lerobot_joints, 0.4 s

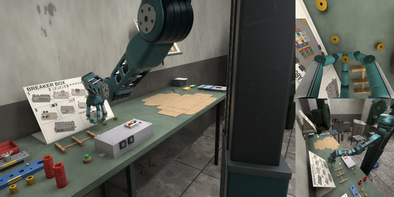R joints 35 47 50 -22 -64 -145, 550 -372 50, -1 0 -100, -41 91 0, 19, tips 0 -16 152, 16 9 152, -16 9 152. Torso joints 712. Base. Camera -31 483 433, 31 -91 -27, -95 -31 -6
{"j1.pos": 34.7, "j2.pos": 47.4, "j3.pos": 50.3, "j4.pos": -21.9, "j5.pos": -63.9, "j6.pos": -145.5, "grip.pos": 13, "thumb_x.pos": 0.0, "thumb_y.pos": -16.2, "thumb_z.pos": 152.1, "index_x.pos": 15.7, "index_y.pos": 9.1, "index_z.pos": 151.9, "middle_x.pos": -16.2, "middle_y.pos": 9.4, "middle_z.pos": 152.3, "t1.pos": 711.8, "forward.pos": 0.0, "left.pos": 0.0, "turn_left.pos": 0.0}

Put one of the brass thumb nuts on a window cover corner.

{"j1.pos": 33.1, "j2.pos": 44.9, "j3.pos": 60.6, "j4.pos": -19.6, "j5.pos": -70.8, "j6.pos": -150.1, "grip.pos": 3, "thumb_x.pos": 0.0, "thumb_y.pos": -7.1, "thumb_z.pos": 148.0, "index_x.pos": 5.4, "index_y.pos": 3.5, "index_z.pos": 146.7, "middle_x.pos": -4.9, "middle_y.pos": 2.8, "middle_z.pos": 146.8, "t1.pos": 711.8, "forward.pos": 0.0, "left.pos": 0.0, "turn_left.pos": 0.0}
